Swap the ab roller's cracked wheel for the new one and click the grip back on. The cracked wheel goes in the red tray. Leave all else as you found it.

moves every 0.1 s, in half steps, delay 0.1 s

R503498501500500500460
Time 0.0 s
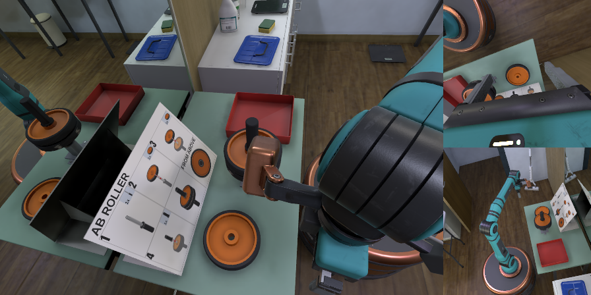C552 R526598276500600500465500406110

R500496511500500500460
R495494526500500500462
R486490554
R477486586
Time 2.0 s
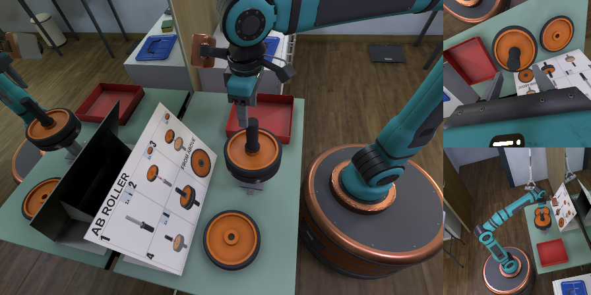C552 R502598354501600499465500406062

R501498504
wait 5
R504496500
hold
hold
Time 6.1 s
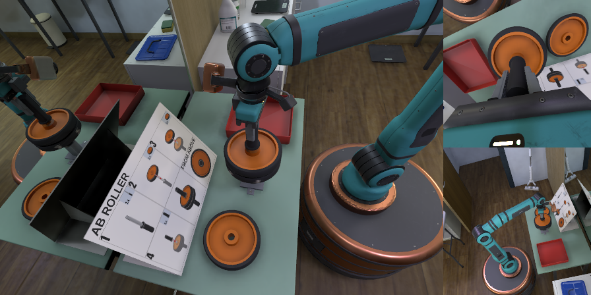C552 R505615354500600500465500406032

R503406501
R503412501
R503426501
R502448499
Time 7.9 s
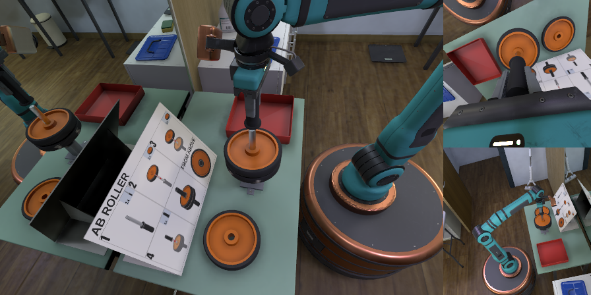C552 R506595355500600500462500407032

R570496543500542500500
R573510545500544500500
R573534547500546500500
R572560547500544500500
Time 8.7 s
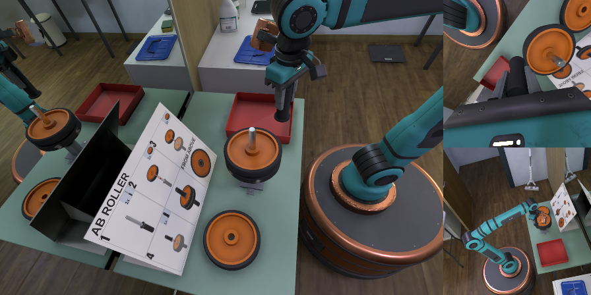C552 R528608369500600500423500436032

R542628524500524500500
R537630521500522500500
R533630519500518500500
R527632517502516501500
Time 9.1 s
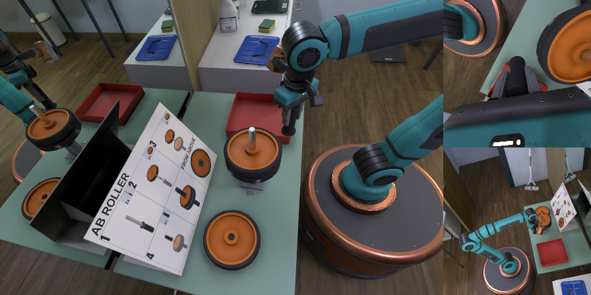C552 R535631374500600500414500448032

R519632511502510501500
R512628507502506501500
R507606504
R504580500500502500500
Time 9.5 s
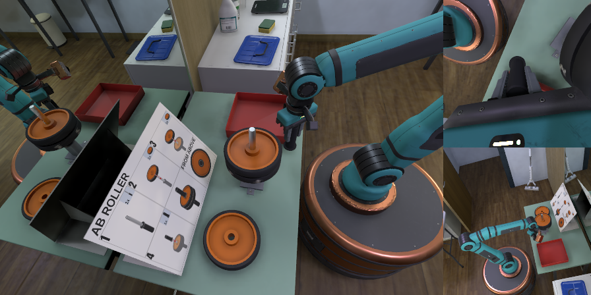C552 R539654376500600500411500455032

R503550499
R503530499
R502514501
hold
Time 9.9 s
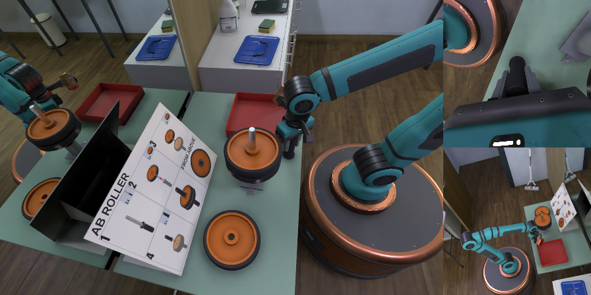C552 R539666376500600500410500456032

hold
R501500498500500500520
hold
hold
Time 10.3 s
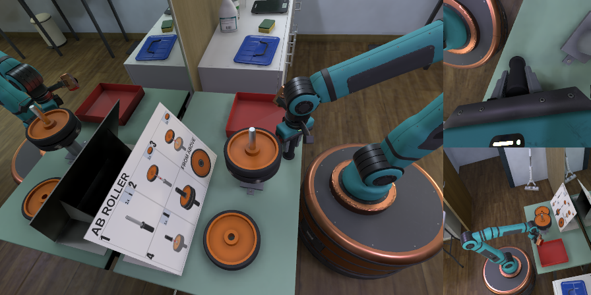C552 R539667376500600500410500456044

R502498501
R502496501
R502484501
R501464498
R503430499
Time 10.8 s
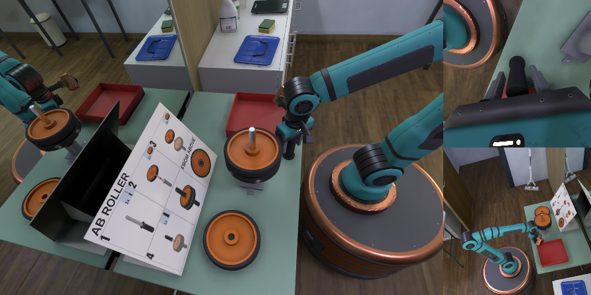C552 R539666376500600500410500456052

R503402499
R500380500
R496372500500496500500
R484372497500486500500
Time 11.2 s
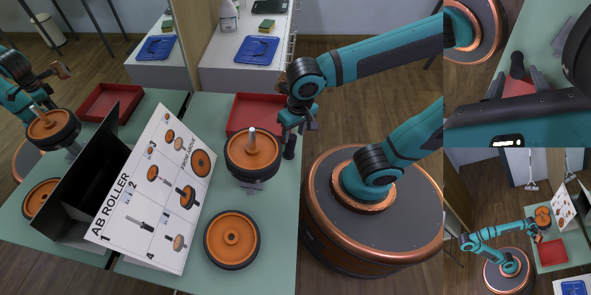C552 R539649376500600500410500456052

R473378496500476500500
R459400492500468500500
R451424493500462500500
R446450492500458500500
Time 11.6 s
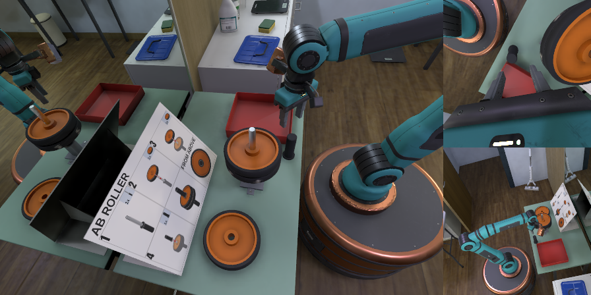C552 R535631376499600500416500446052

R445468490500456500500
R445482491500458500500
R446492490500458500500
R445502491500458500500
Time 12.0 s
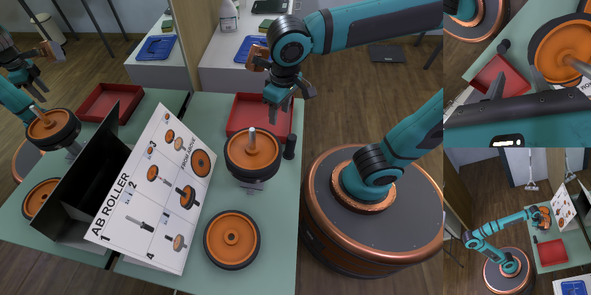C552 R524624374500600500435500424052

R447512492500458500500
R448524493500460500500
R454534493500462500500
R468544495498472501500
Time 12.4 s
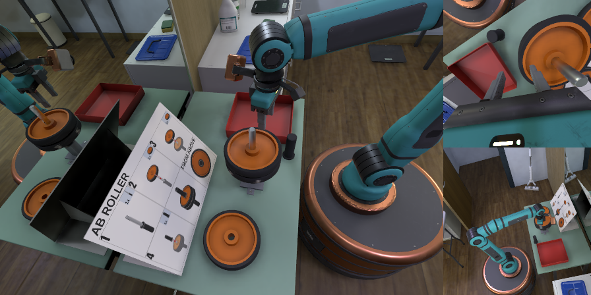C552 R515627373500600500456500410052

R483546497
R493538499
R500526500501498502500
R500512500
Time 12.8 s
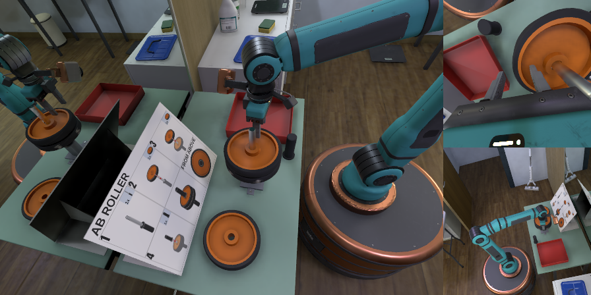C552 R511634372500600500464500407052

hold
hold
hold
R502498499500500500460
R502498499500500500460
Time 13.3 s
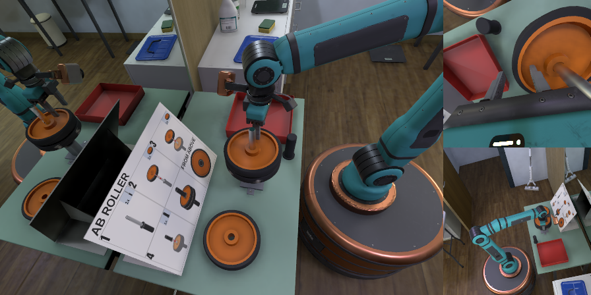C552 R511636372500600500465500406052

R502498499500500500460
R503498501500500500480
hold
hold
hold
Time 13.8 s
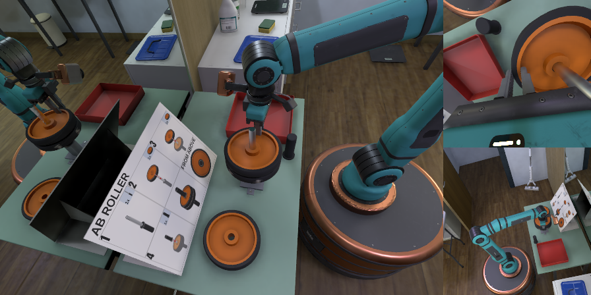C552 R511636372500600500465500406017

hold
R502480499
R502460499
R502428499
R502402499
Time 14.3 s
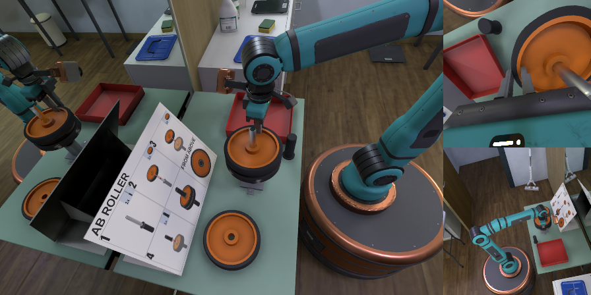C552 R511632372500600501465501406017

R503386501
R503382501498502501500
R503386501
R501392502
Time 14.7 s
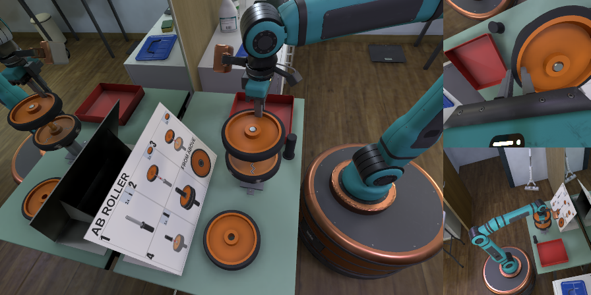C552 R511614372500600500465500406017

R489408515500504500500
R475424535500510500500
R451438562498516501500
R437444583498522501500
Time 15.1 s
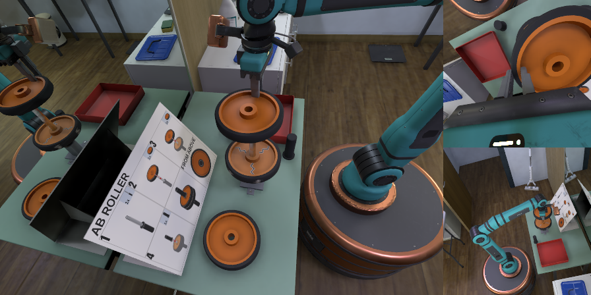C552 R509598376500600500461500408017

R425448597500526500500
R423452604500528500500
R420460606500528500500
R419470608500528500500
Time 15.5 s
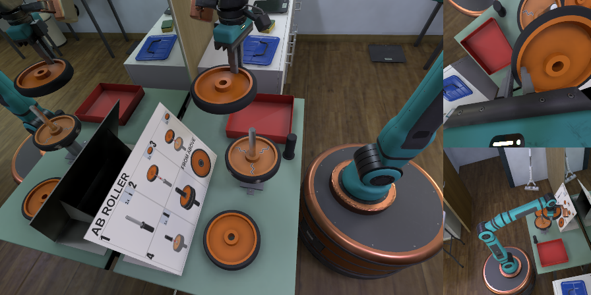C552 R497591390500600500450500414017

R418488609500528500500
R419506608501528502500
R425536600501526502500
R434562589501522502500
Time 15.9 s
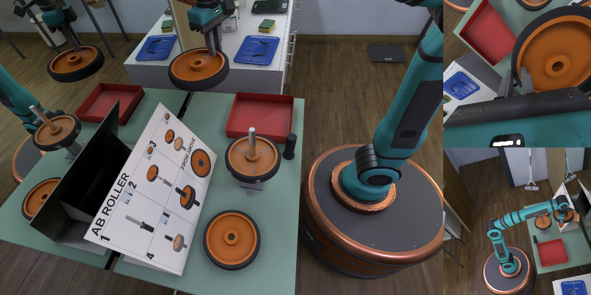C552 R481589411500600500434500425017

R447592570500518500500
R460612553499514501500
R472626534500510503500
R482634525500506503500
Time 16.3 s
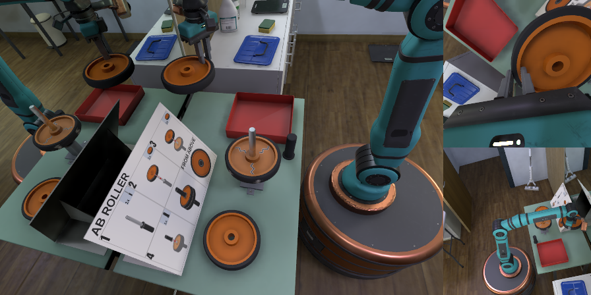C552 R472605423501600500426500433017

R489636515
R493636507499502501500
R496636505
R499636502
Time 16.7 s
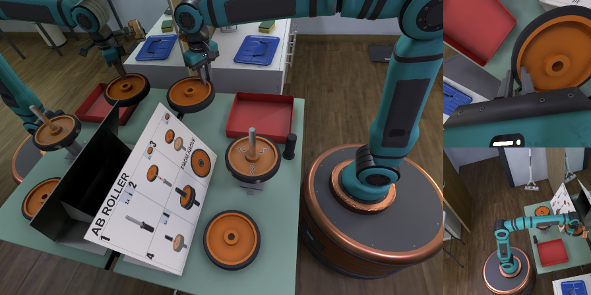C552 R469628426500600500424500434017

R499636502
R500634500
R502632501
R503626500
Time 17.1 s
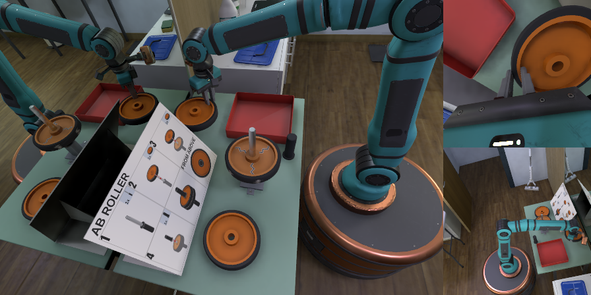C552 R469650426501600500424500435017

R503606500
R501578498
R501548498
R501528498
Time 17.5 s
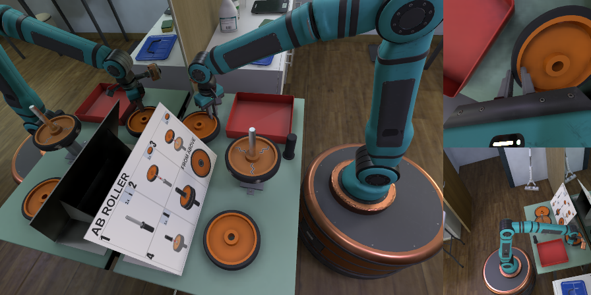C552 R469670426500600500424500435017

R501512498
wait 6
R500498500
hold
hold
R501498498500502500521
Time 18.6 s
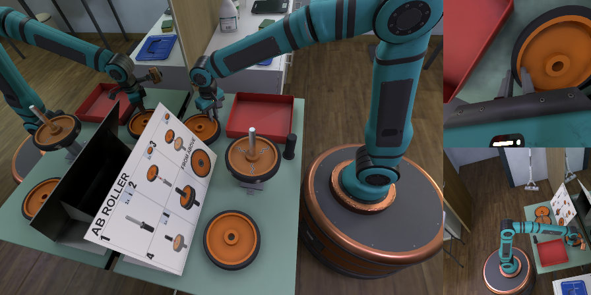C552 R469674426500600499424499434017

hold
hold
hold
R501490498
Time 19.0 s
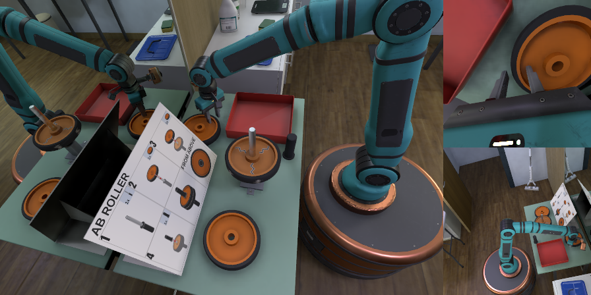C552 R469674426500600499424500435038

R503476500
R503458500
R505448497502498501500
R514442483500494500500
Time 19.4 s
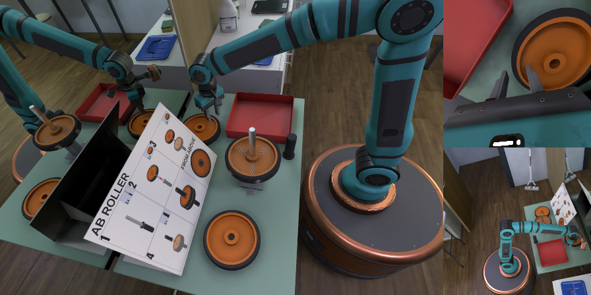C552 R469669426500600499424499435038

R531436461500490500500
R548430438500484500500
R561426423500480500500
R568426416500478500500
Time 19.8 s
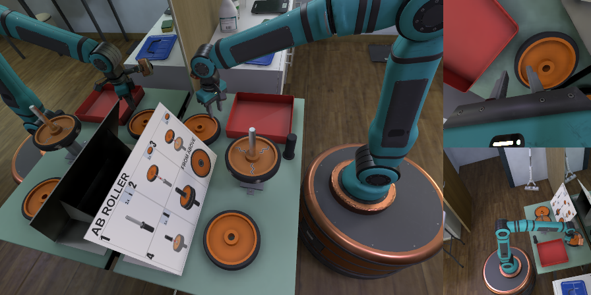C552 R473660421500600500427500431038

R572426411500476500500
R572428407500476500500
R574432405500476500500
R575436405499476498500
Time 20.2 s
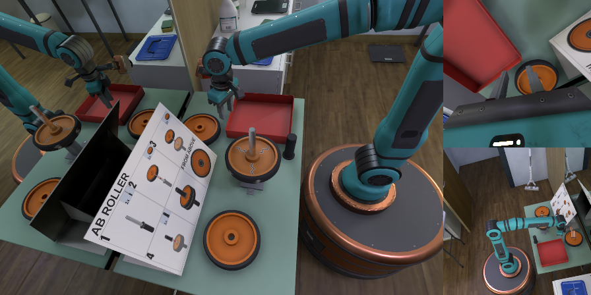C552 R485648406499600500438500422038

R577440406499474498500
R578448403499474498500
R581456400499474498500
R577474403499474498500
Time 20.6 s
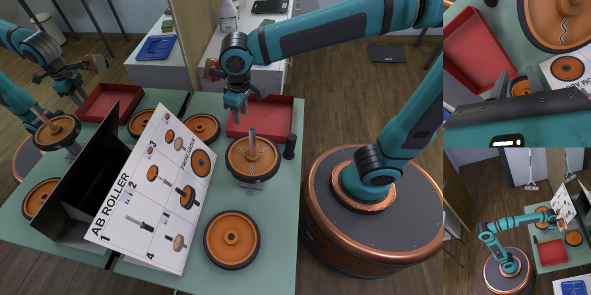C552 R499637387500600501452500412038

R569500413497476499500
R552526434498482501500
R532548459
R515550483
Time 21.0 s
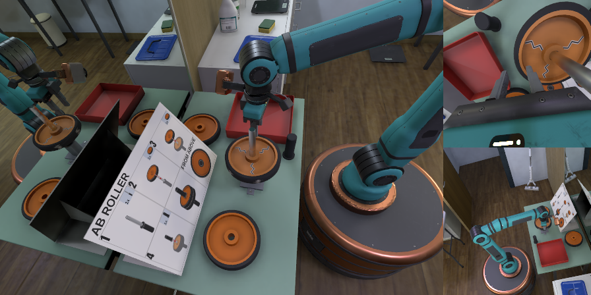C552 R509636374500600500463500407038

R505538496
R502522499
hold
hold
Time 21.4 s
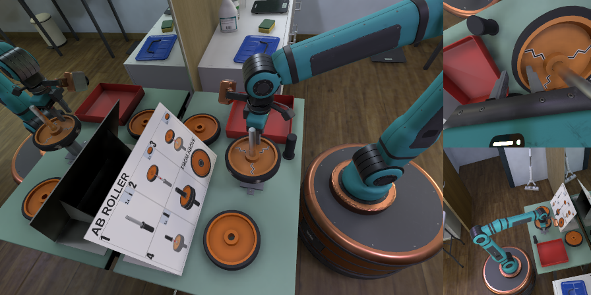C552 R511644372500600500464500407038

R502498499500498500500
hold
hold
hold
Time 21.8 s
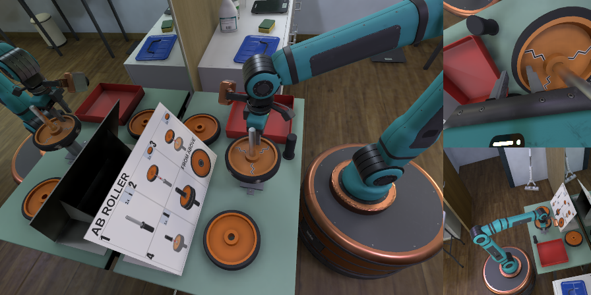C552 R511644372500600500465500406038

R502498499500500500462
hold
hold
hold
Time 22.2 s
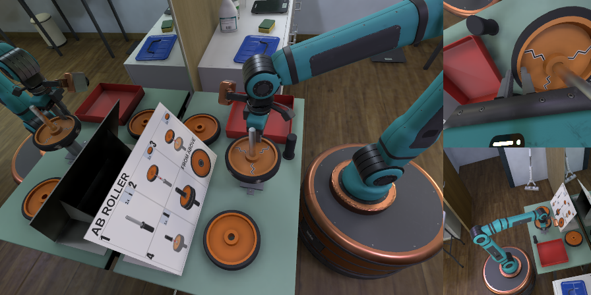C552 R511644372500600500465500406017

R503498501
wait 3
R502480499
R502460499
R502428499
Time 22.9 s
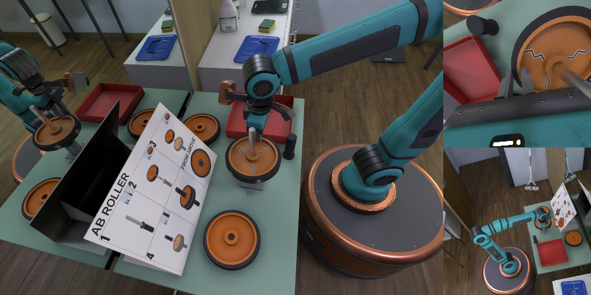C552 R511644372500600500465500406017

R502404499
R503388501
R503382501
R503382501
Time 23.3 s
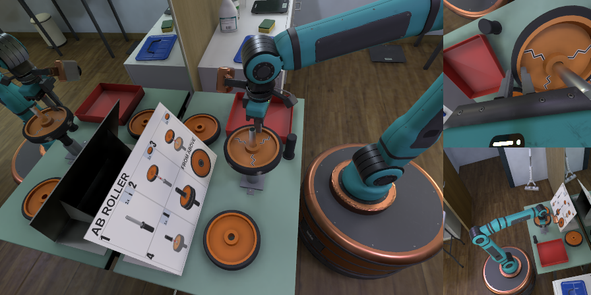C552 R511632372500600501465500406017

R502384499
R502392499
R503404503
R506426521
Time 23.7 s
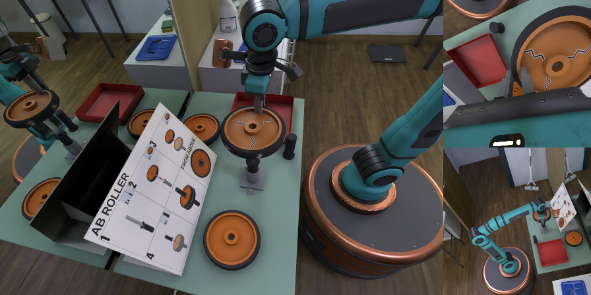C552 R511610372500600501465500406017

R511446545
R517468579
R524484609
R526502627
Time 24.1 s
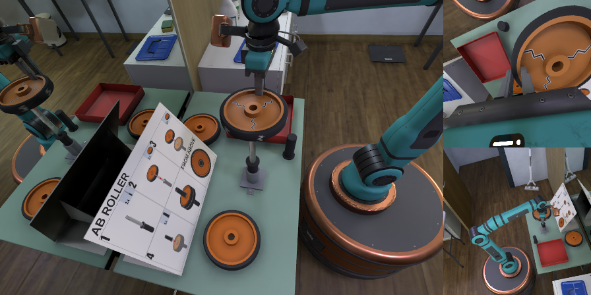C552 R512600376500600500465500406017

R528518632
R527536629
R527552624
R525568617
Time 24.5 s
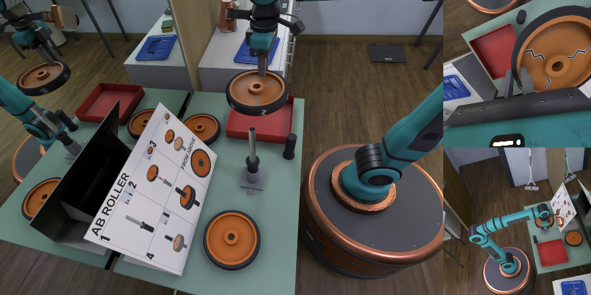C552 R516602400500600500465500406017

R524580609
R520592599
R519600591
R518608581
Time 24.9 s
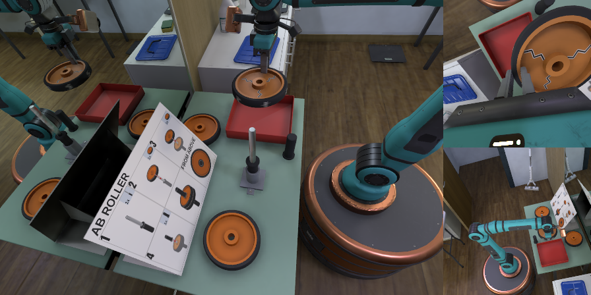C552 R520615420500600500465500406017

R517614573
R514618565
R513620557
R511608545
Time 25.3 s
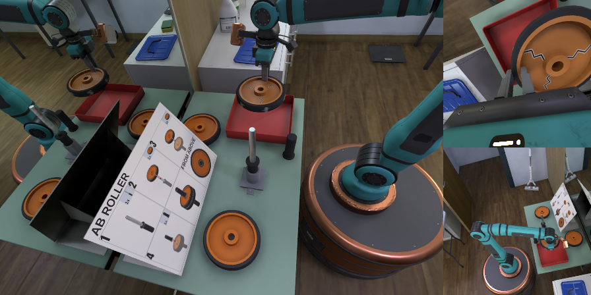C552 R523635433500600500465500406017

R508590533
R505560519
R504536511
R503514503
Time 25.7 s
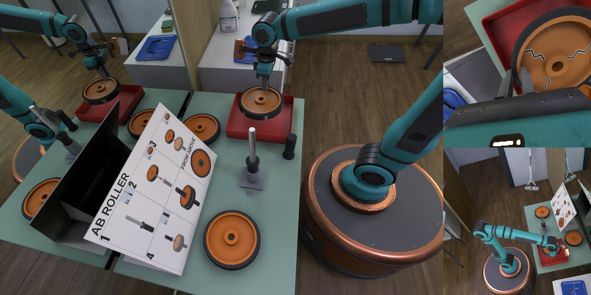C552 R524650440500600500465500406017

hold
hold
hold
R499512498
R499528498
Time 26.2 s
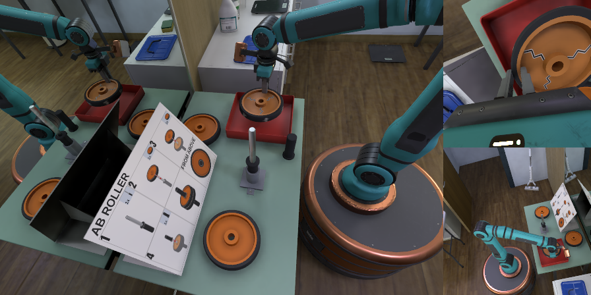C552 R524654441500600500465500406017

R499558498
R501576497498500501500
R501578497
R501566497
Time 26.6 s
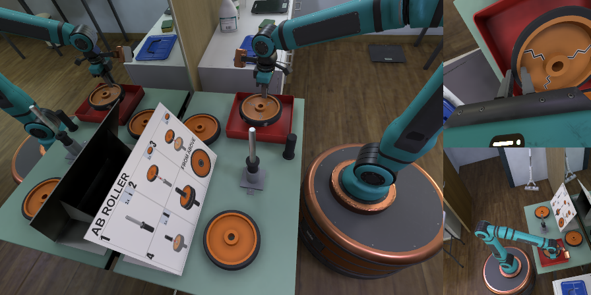C552 R524662441500600500465500406017

R502542499
R502526499
hold
hold
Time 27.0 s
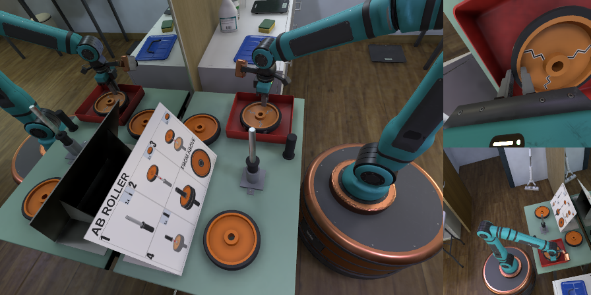C552 R524672441500600500465500406017

R501498497
hold
hold
R502498499500500500519
hold
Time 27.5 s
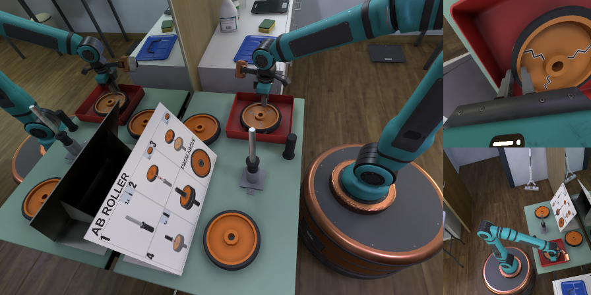C552 R524672440500600500465500406017

hold
hold
R500490500
R500476500
R501446497
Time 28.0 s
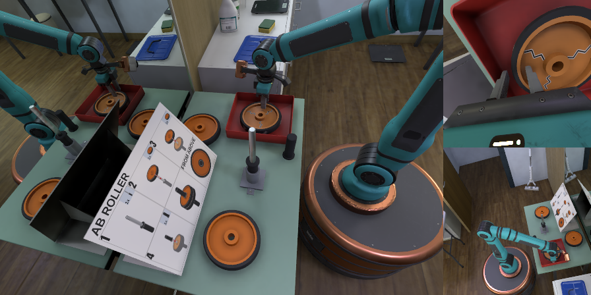C552 R524672440500600500465500406036

R500412494
R499384485
R494372472
R490372457
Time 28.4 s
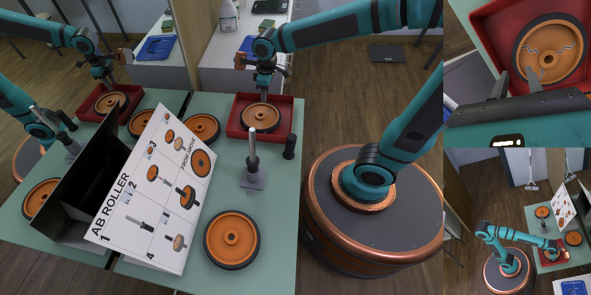C552 R524660440500600500465500406036

R487376443
R484384431
R481390422
R477396412
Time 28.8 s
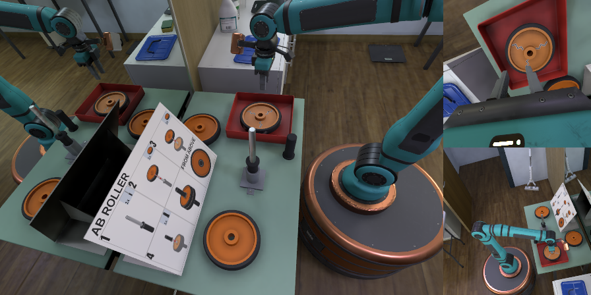C552 R522639431500600500465500406036

R477404406
R474410399
R474418394
R472424389
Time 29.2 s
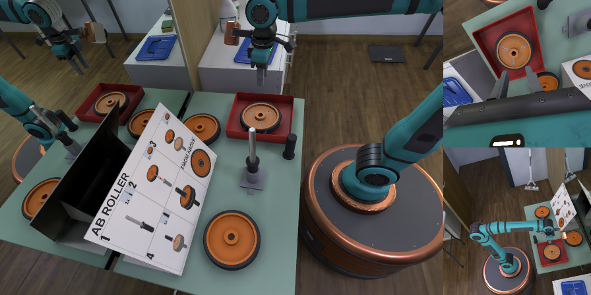C552 R517622416500600501465500406036

R471432385
R468440382
R468448377
R467454375
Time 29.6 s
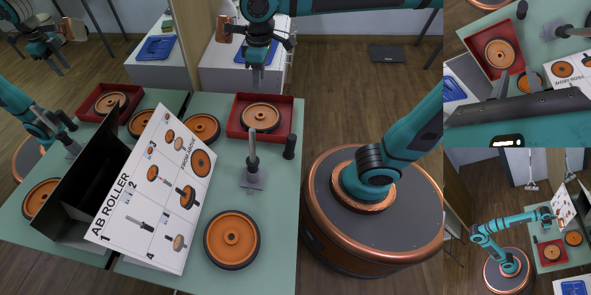C552 R513611399500600501465501406036

R468462371
R465474370
R464486368
R464498368
